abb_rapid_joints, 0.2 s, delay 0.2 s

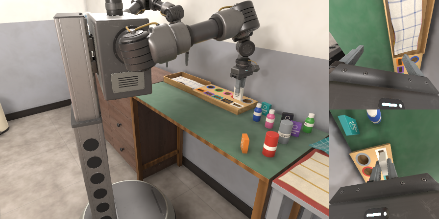R joints 103 1 -117 68 -69 22 51, 607 -75 118, 0 0 -100, -96 -28 0, 18. L joints 121 46 -123 126 -69 11 67, 437 317 167, 0 0 -100, 99 -16 1, 110. Torso joints 707. Base. Camera -97 -956 547, 30 84 -44, 94 -34 -2
T_ROB_R: MoveAbsJ [102.8,1.5,-117.3,68.2,-69.4,21.7,51.3], vmax, fine, tool0;
T_ROB_R: g_MoveTo 17.8;
T_ROB_L: MoveAbsJ [121.2,45.7,-123.4,125.5,-69.4,11.3,66.6], vmax, fine, tool0;
T_ROB_L: g_MoveTo 110.0;
Set_torso [707.2];
Set_base [0.0,0.0,0.0];

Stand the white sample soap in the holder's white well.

T_ROB_R: MoveAbsJ [99.7,-0.9,-118.7,63.6,-67.7,21.0,50.0], vmax, fine, tool0;
T_ROB_R: g_MoveTo 16.0;
T_ROB_L: MoveAbsJ [121.2,45.7,-123.3,125.6,-69.4,11.3,66.7], vmax, fine, tool0;
